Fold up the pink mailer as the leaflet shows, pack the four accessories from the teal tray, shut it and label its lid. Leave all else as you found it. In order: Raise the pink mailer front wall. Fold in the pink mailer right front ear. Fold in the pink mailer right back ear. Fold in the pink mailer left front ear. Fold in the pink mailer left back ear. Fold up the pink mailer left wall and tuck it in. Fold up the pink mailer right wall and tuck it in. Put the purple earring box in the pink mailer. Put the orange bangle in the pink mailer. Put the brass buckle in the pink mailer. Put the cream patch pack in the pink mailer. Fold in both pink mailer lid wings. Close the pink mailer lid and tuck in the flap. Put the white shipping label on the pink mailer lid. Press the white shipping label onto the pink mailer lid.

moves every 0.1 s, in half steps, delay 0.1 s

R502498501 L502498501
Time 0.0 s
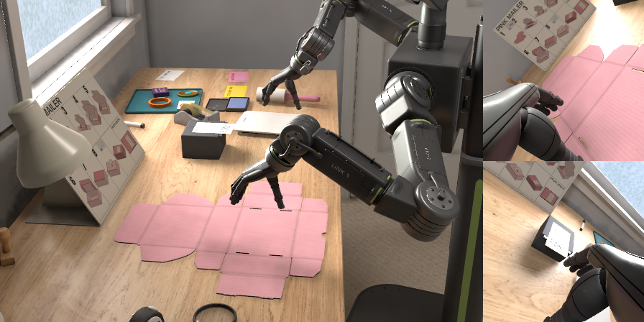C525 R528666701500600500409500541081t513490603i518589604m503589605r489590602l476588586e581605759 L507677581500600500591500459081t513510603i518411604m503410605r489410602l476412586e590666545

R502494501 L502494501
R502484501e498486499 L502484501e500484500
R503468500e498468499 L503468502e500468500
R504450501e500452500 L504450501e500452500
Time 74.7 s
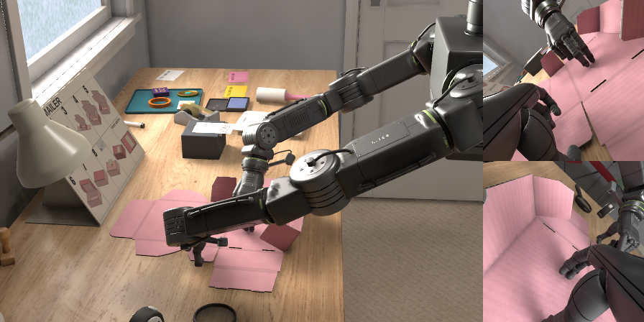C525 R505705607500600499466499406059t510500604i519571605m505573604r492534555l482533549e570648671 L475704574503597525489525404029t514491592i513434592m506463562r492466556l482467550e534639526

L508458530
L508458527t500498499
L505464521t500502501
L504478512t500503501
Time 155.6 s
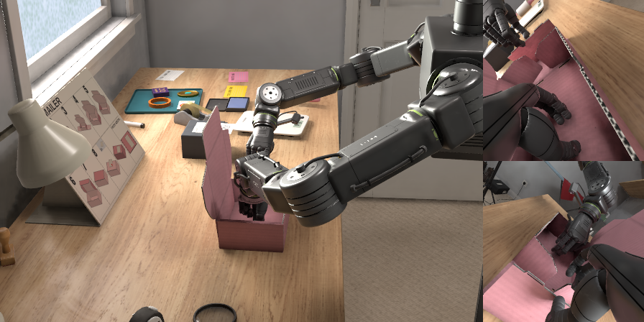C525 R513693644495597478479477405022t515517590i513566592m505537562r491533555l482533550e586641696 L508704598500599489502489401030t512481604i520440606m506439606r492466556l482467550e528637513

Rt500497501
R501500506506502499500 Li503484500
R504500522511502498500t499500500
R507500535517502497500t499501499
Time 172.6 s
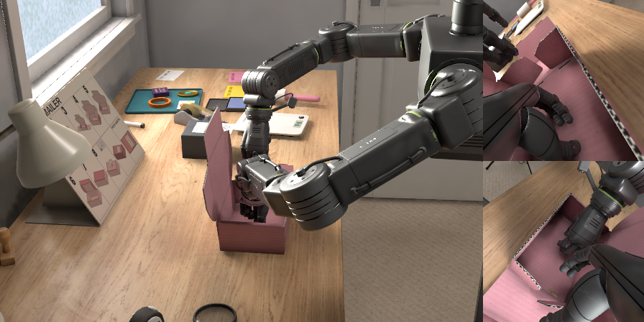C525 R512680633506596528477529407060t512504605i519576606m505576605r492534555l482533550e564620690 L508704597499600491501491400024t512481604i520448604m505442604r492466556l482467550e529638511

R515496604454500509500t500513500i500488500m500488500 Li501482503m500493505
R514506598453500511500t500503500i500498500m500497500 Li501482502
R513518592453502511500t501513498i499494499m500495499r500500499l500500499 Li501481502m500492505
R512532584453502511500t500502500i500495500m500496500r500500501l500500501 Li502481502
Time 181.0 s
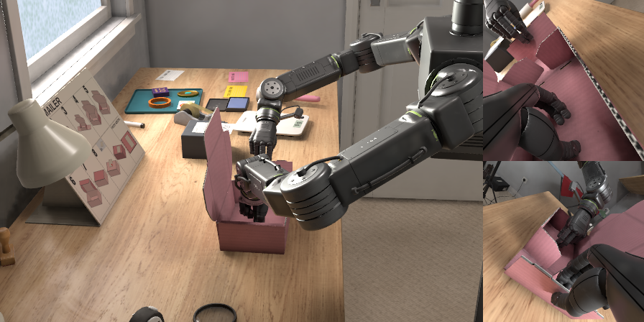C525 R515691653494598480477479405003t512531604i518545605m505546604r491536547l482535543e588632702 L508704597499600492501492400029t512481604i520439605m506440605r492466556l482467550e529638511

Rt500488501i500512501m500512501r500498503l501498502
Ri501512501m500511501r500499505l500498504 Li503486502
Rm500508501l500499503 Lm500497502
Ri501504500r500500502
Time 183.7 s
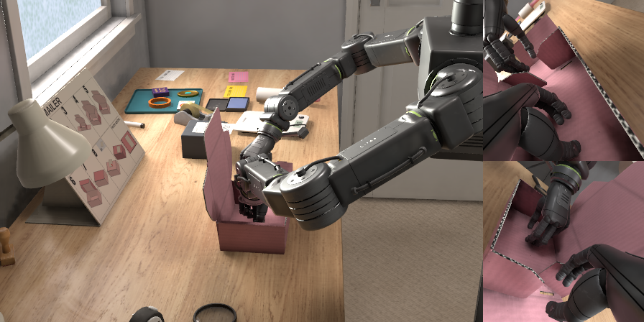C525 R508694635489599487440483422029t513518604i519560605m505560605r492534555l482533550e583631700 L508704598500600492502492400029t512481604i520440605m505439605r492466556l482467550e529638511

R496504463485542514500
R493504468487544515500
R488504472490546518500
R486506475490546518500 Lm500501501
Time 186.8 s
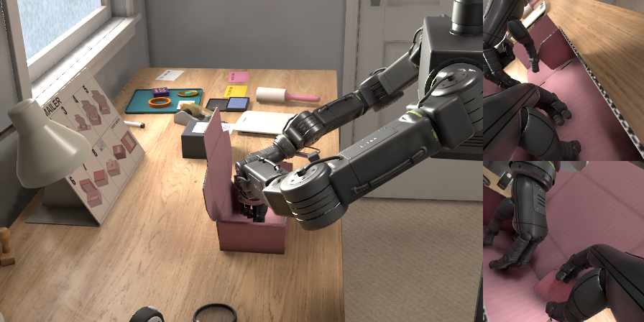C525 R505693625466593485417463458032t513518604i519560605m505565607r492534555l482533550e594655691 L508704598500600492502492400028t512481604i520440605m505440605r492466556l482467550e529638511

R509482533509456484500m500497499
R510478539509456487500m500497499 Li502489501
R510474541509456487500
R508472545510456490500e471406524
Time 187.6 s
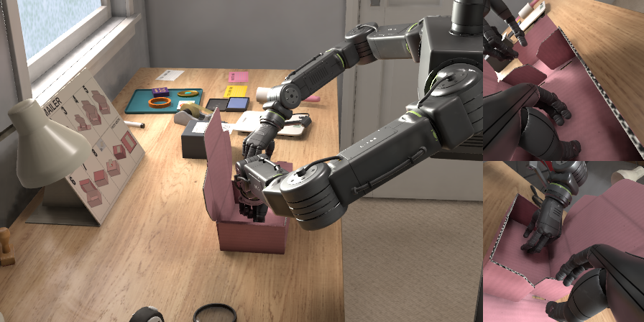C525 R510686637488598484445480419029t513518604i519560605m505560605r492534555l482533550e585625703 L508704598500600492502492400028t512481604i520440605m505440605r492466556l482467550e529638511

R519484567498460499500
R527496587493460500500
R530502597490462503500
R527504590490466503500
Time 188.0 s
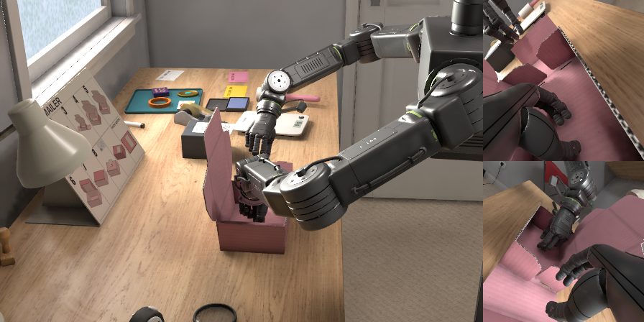C525 R513684649493598481464480409029t513518604i519560605m505560605r492534555l482533550e588625704 L508704598500600492502492400029t512481604i520440605m505440605r492466556l482467550e529638511

R520504565493474503500
R511502537
hold
Li502490502
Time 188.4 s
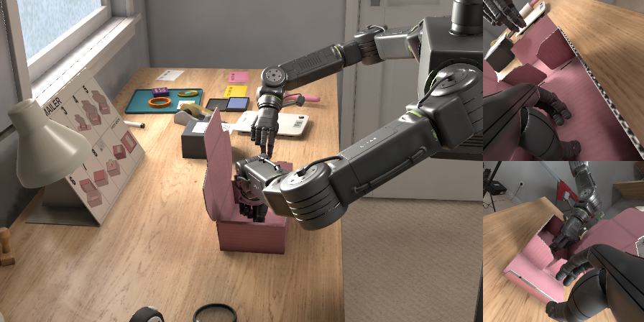C525 R516684659494597477477476406029t513518604i519560605m505560605r492534555l482533550e591627705 L508704598500600492502492400029t512481604i520440605m505440605r492466556l482467550e529638511

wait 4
R500500497
hold
hold
R500500497 Li503489502
hold
hold
hold
R500512493
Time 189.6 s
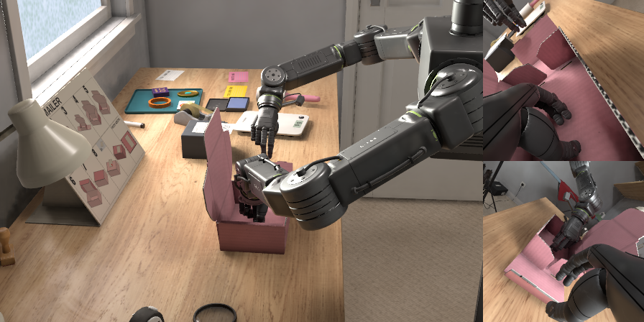C525 R516684659494597477478476406029t513518604i519560605m505560605r492534555l482533550e591627705 L508704598500600492502492400029t512481604i520440605m505440605r492466556l482467550e529638511

R499524487
R497532483
R497534480
R497534480e487512491
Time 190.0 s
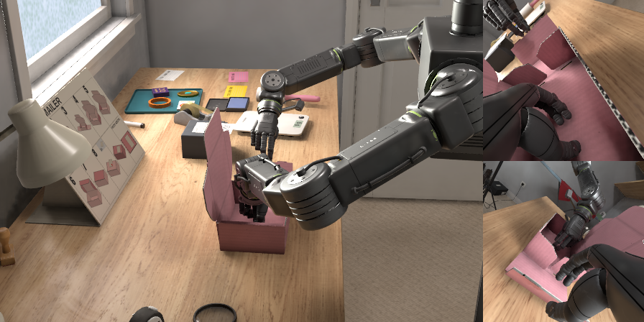C525 R516688657494597477478476406029t513518604i519560605m505560605r492534555l482533550e590628704 L508704598500600492502492400029t512481604i520440605m505440605r492466556l482467550e529638511

R498532482e487510491
R498524486 Li502489502
hold
hold
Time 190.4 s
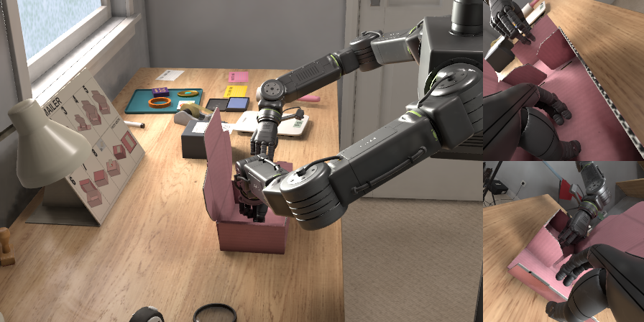C525 R516693655494597477478476406029t513518604i519560605m505560605r492534555l482533550e588630703 L508704598500600492502492400029t512481604i520440606m505440605r492466556l482467550e529638511

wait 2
Rt500502500i500497500m500498500
Rt500504500i500495500m500496500 Li503488501
Rt500504500i500495500m500496500
Rt500504500i500495500m500496500
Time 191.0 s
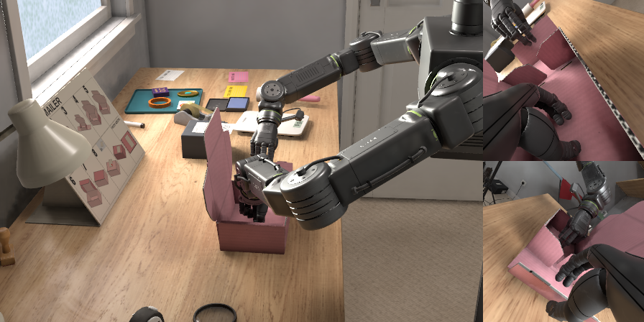C525 R516693655494597477478476406025t513520604i519557605m505559605r492534555l482533550e588631702 L508704598500600492502492400029t512481604i520441606m505440605r492466556l482467550e529638511

Rt500504500i500495500m500496500
Rt500504500i500495500m500496500
Rt500504500i500494500m500496500 Li502488501
Rt500504500i500494500m500495500
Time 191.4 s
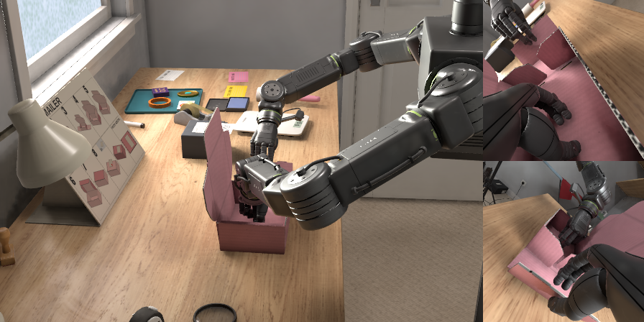C525 R516693655494597477478476406016t513524604i519552606m505554605r492534555l482533550e588631702 L508704598500600492502492400029t512481604i520440606m505440605r492466556l482467550e529638511

Rt500504500i500494500m500495500
Rt500505500i500494499m500495500
Rt500505500m500495500
Rt500499500i500498500m500495500 Lm500501500
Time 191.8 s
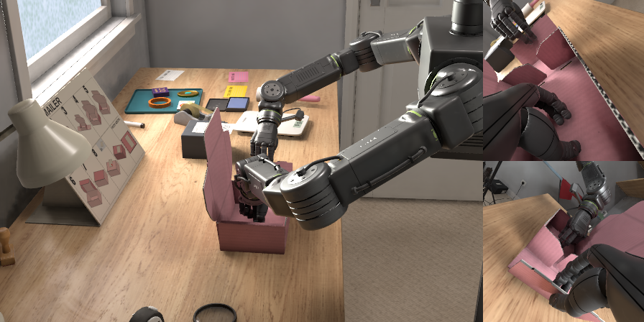C525 R516693655494597477478476406004t513529605i520544606m505548605r492534555l482533550e588631702 L508704598500600492502492400029t512481604i520440605m505440605r492466556l482467550e529638511

Rt500502499i500499500m500499500
Rt501515495i498493497m500495497r500500499l501500499
Rt503528487i496487493m499490493r500500497l501500498
Rt505535480i495484491m499486491
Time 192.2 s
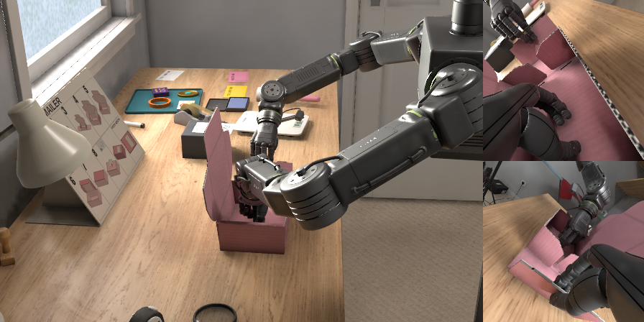C525 R516693655494597477478476406000t513530604i520541605m505544605r492534555l482533550e588631702 L508704598500600492502492400029t512481604i520440605m505440605r492466556l482467550e529638511

Rm500488492l501500498
Rt505536479i494484491m501487492r500500498l500500498
Rt505535480i494483491r500500498
Rm500486492r500500498l500500498
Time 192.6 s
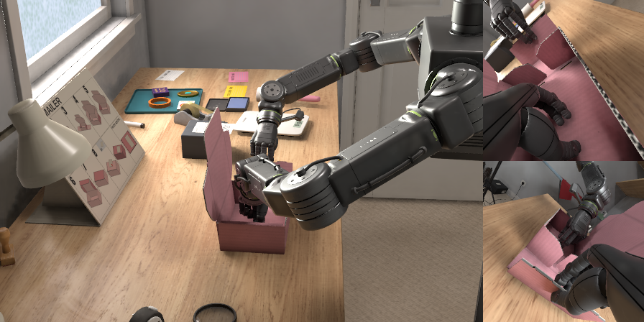C525 R516693654494597477478476406000t513532604i520541605m504543604r492534552l483533547e588631702 L508704598500600492502492400029t512481604i520440605m505441605r492466556l482467550e529638511

Rt505534481i494481490r500500498
R500498497 Li503489502
R498490486510502497500m499485491r500500498l500501498
R494480474518502495500
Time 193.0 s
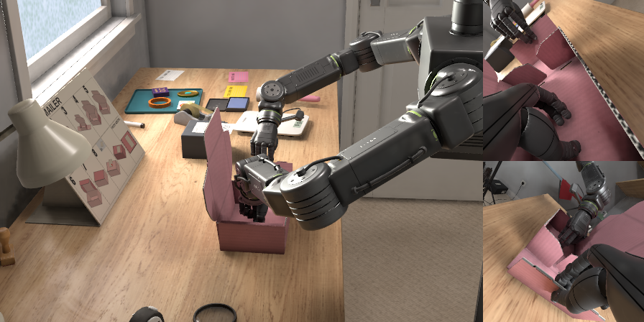C525 R516693654494597477478476406000t513533604i520542605m505543604r492534550l482533545e588631702 L508704598500600492502492400029t512481604i520440605m505441605r492466556l482467550e529638511

R493472461526500494500
R492468455529500494500r500501499l500501499
R492466455530500492500
R492464455530500492500
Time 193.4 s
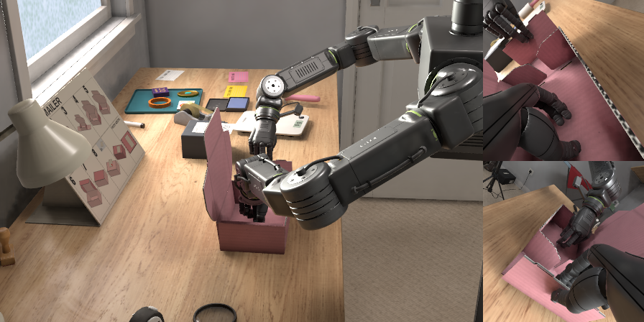C525 R515689649497600491477490403000t513533604i520542605m506543604r492534548l482535544e585627702 L508704598500600492502492400028t512481604i520440605m505441605r492466556l482467550e529638511

R493466458529500494500
R493468461528500495500r500501499
R495476472520500497500
hold
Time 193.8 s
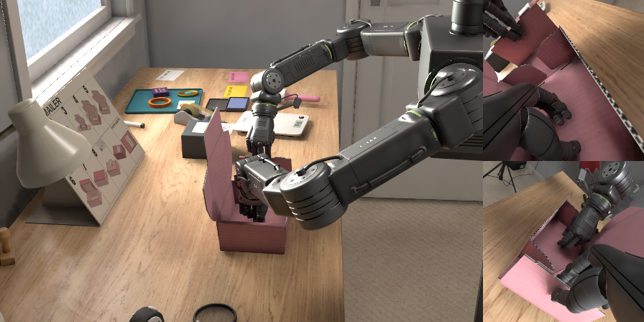C525 R514683643501600507477508403000t513533604i520542605m506543605r492535547l482535543e578622700 L508704598500600492502492400028t512481604i520440605m505441605r492466556l482467550e529638511

hold
hold
Li502488501
hold
R497496490506500499500
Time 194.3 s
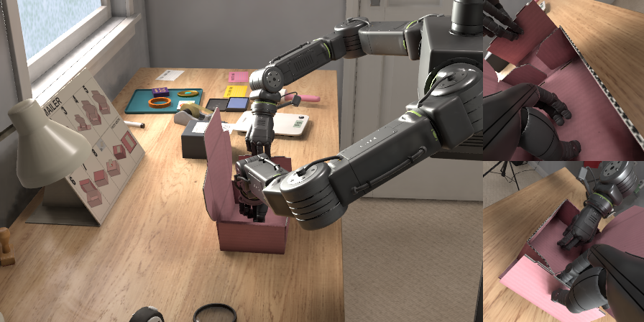C525 R514682642502599510477510403000t513533604i520542605m506543605r492535547l482535543e576620699 L508704598500600492502492400028t512481604i520440605m505441605r492466556l482467550e529638511

R494490477515500496500e468480483 Li502489502
R492484463525500493500 Lm500499500
R492482455530500492500
R491484450529500494500t505533481i493480489r499501500
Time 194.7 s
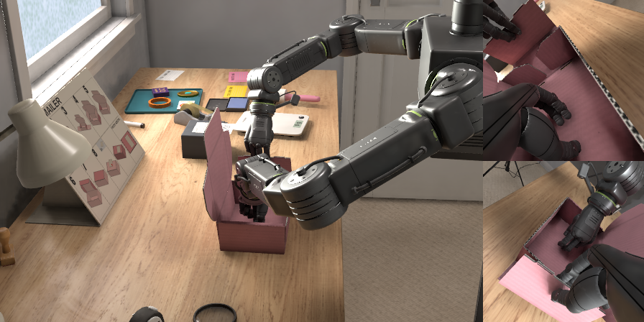C525 R513681639504598519477519405000t513533604i520542605m506543605r492535547l482535543e572618697 L508704598500600492502492400029t512481604i520440605m505440605r492466556l482467550e529638511

R491488450526500494500
R491492447521500495500
R491496447518500495500
R490498449518500495500
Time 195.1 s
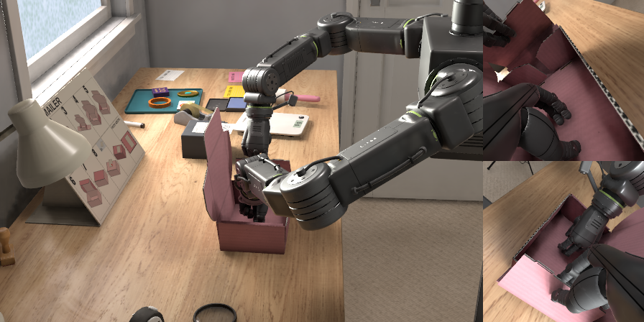C525 R512679631508594533478534409000t513533604i520542605m506543605r491536547l482535543e563614690 L508704598500600492502492400029t512481604i520440605m505440605r492466556l482467550e529638511

R490498451518500495500
R492498460514500498500
R496500475508500499500 Li503489502
hold
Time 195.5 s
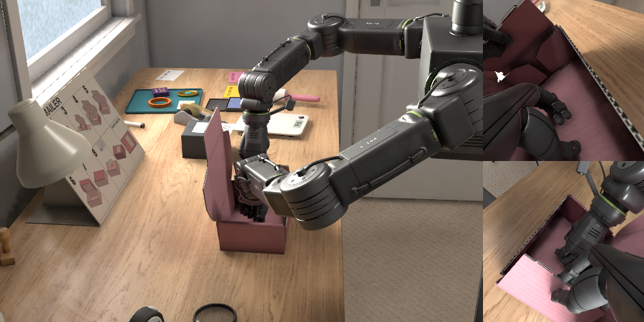C525 R511678624510590542479543412000t513533604i520542605m506543605r491536547l482535543e556613682 L508704598500600492502492400029t512481604i520440605m505440605r492466556l482467550e529638511

hold
R498502499
hold
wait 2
Rt504526487i495484492m498489493
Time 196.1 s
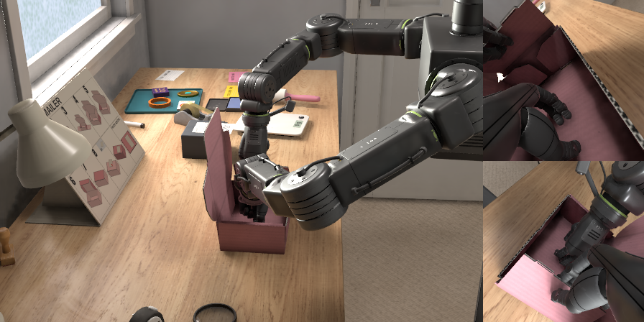C525 R511678623510590543479544413000t513533604i520542605m506543605r491536547l482535543e555613680 L508704598500600492502492400029t512481604i520440606m505440605r492466556l482467550e529638511

Rt501509497i498494498m499496498
Rt500499500i500501500m499500500
Rt500499500i500501500m499501500
Rt500499500i500502500m500502500 Li502489501
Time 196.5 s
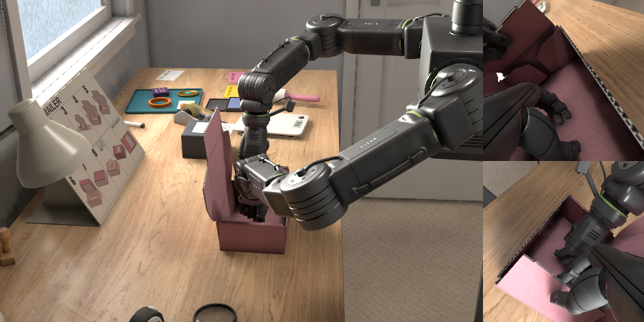C525 R511678623510590543479544413001t513530605i520543606m506544605r491536547l482535543e555613680 L508704598500600492502492400029t512481604i520440606m505440605r492466556l482467550e529638511

Rt500500499i501506501m500503500
Rt500497499i501509500m500506500r500499501l500500501
Rt500491499i501516499m500511500r500500503l500499503
Rt500484499i500517499m500515500r500498505
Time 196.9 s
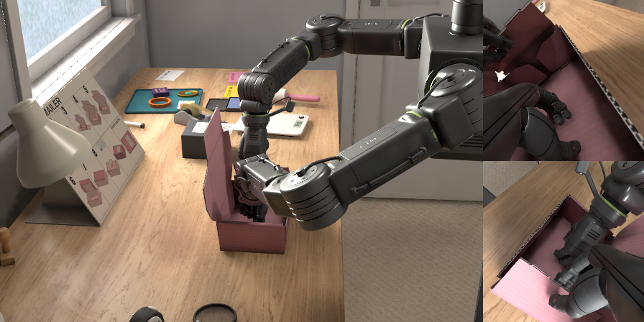C525 R510678623510590543479544413010t513526604i520548606m506549605r491536548l482535544e555613680 L508704598500600492502492400029t512481604i520440605m505440605r492466556l482467550e529638511

Rt500479498i499517499m500517500r500499503l501498503
Rt500478498i499514500m500515501r501498503l501499503
Rt500483498r500499503l501499503
Rt500496500l500500502 Li502490501
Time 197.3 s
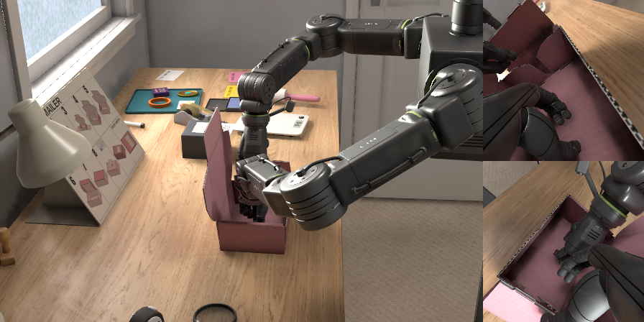C525 R510678623510590543479544413055t513501603i520568605m506568605r492534553l482533548e555613680 L508704598500600492502492400029t512481604i520440605m505440605r492466556l482467550e529638511

Rt500506502
Rt500509502r500500501l500500501
Rt500507501 Li502490502
Rt500504500 Lm500500501
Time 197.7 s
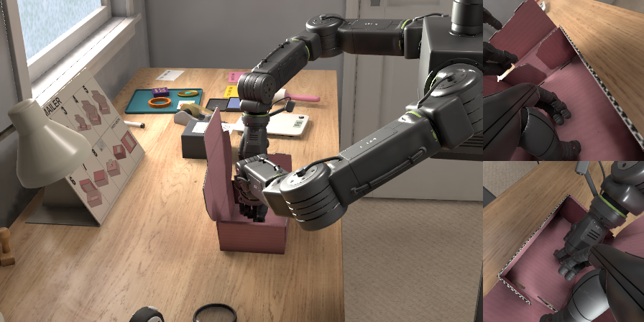C525 R510678623510590543479544413054t513505604i520571605m506571606r491533555l482533550e555613680 L508704598500600492502492400029t512481604i520439605m505440605r492466556l482467550e529638511

hold
hold
Li502490502
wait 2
R500496503497500500500 Li502490502
R505482518488502504500
R509464533477506506500
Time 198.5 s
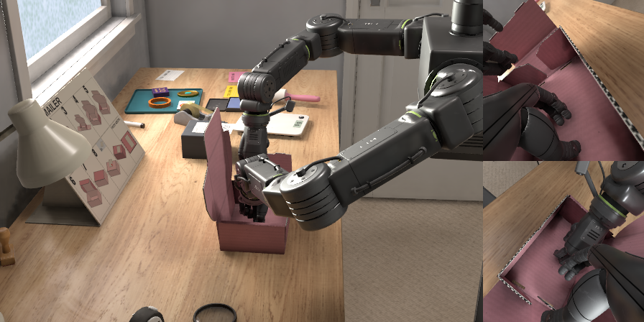C525 R510678623510590542479543412051t513507604i520571605m506571606r492533555l482533550e555613681 L508704598500600492502492400029t512481604i520440605m505440605r492466556l482467550e529638511

R513450551467508509500
R515444559459510510500e580496581
R516450568456510513500e593498583
R518464571454510514500
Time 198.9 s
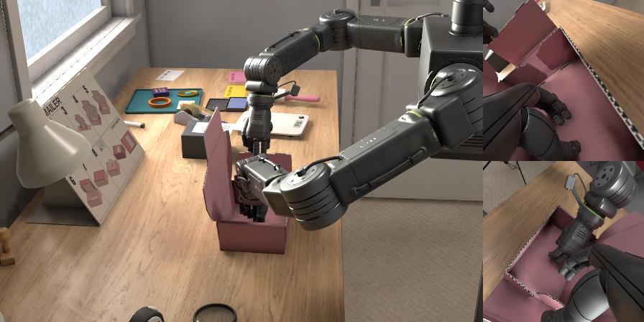C525 R513670630506597524473524407051t513507604i520571605m506571606r492533555l482533550e564612691 L508704598500600492502492400029t512481604i520440606m505440605r492466556l482467550e529638511

R519484577455510515500 Li502490501
R518500581455510515500 L505526493
R517512583455510515500
R517520583455512515500
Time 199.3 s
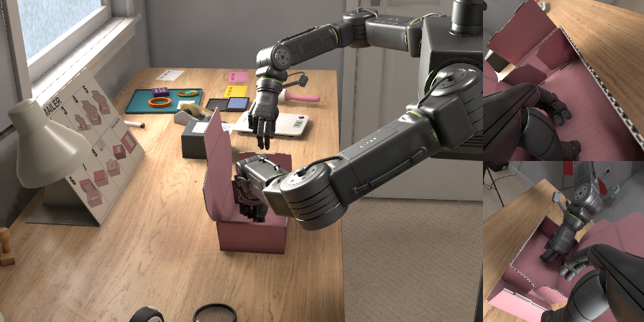C525 R515667642498600497467497406051t513507604i520571605m506571606r492533555l482533550e582615703 L508704598500600492502492400028t512481604i520440605m505440605r492466556l482467550e529638511

R516528578455510515500
R515536569455508515500
R510546559457506516500
R507556549456502518500 Lm501499500
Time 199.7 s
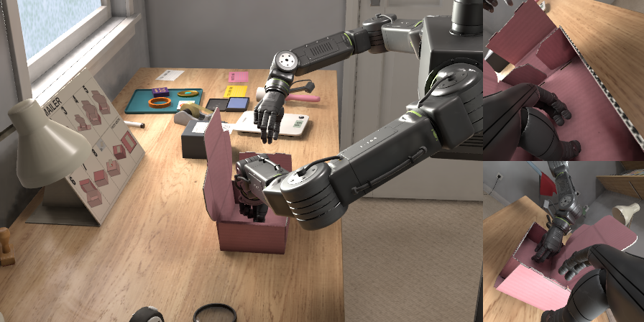C525 R518672654489595472464470412051t513507604i520571605m506571606r492533555l482533550e596620708 L508704598500600492502492400028t512481604i520440605m505441605r492466556l482467550e529638511

R504564539456500518500
R501570533457498519500e504580476
R499572519457498519500e495590465 Li503490502
R498570503460498518500e489596456
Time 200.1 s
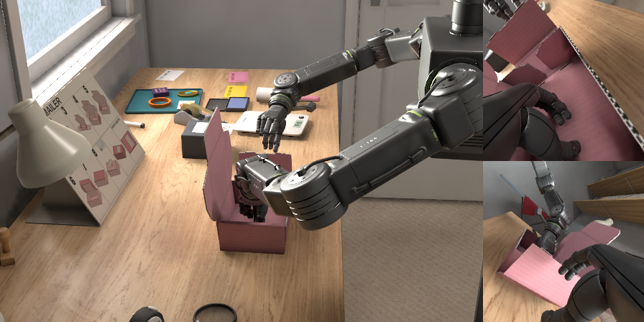C525 R518682660480584449468445422051t513507604i520571605m506571606r492533555l482533550e600630707 L508704598500600492502492400028t512481604i520440605m506440605r492466556l482467550e529638511

R494562474468498514500e490590451 Lm500499501
R492552445476500510500e491584450 Lm499499501
R490538424483500507500e496576451 Li502489502
R489524419487500505500e499568453
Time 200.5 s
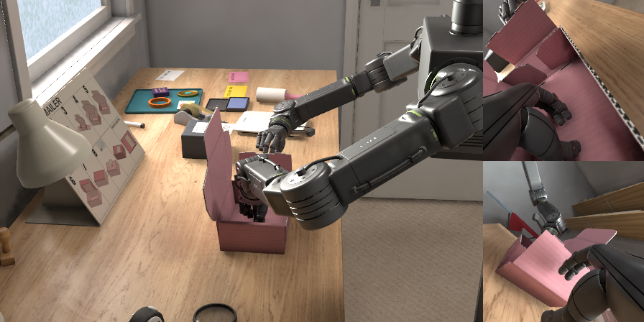C525 R517691655474571435474430434051t513507604i520571605m506571606r492533555l482533550e599645699 L508704598500600492502492400028t512481604i520441605m506440605r492466556l482467550e529638511

R489512421e498556457
R489504429496498502500e498544464 Li503488501
R490494434503496500500e496528475
R491486440510494497500 Lm500499500
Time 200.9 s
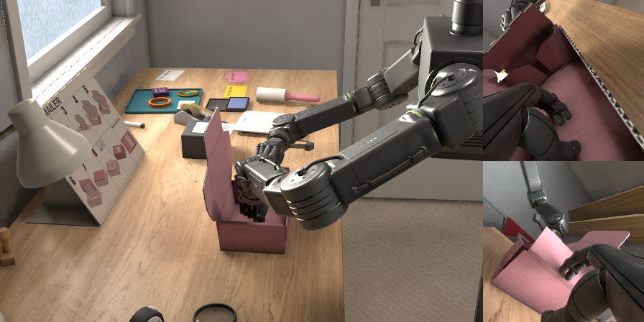C525 R516693644473567431476426437053t513507604i520574605m506571606r492533555l482533550e599655692 L508704598500600492502492400028t512481604i520441605m505440605r492466556l482467550e529638511

R490478441521492491500i501495500
R490474444532490489500i501495500
R489478446541488487500m500504500
R493486444544488487500i500499500m500511502
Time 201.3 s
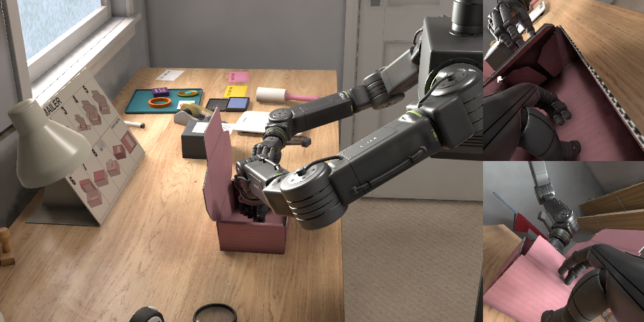C525 R514690635478574437476433430046t513507604i520570605m505562603r492533555l482533550e596654692 L508704598500600491502491400028t512481604i520441605m505440605r492466556l482467550e529638511

R493494444545488488500i500501500m500515504 Lm500498501
R493498454545490488500m500507501 Li503487502
R494502467544490489500m500502500
R497508473546490491500m500498500 Lm500499501
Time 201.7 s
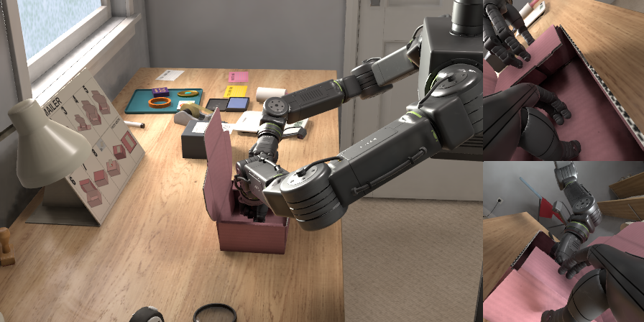C525 R513689626489591459477458412053t513507604i520570605m505575605r492533555l482533550e588648694 L508704598500600492502492400029t512481604i520440605m505439605r492466556l482467550e529638511

R498514479547492489500i499501500m500496500e444460492 Li502488502
R497518483549494490500
R496522488549496490500t500502500
R497524490546498491500 Li502488502m500499501
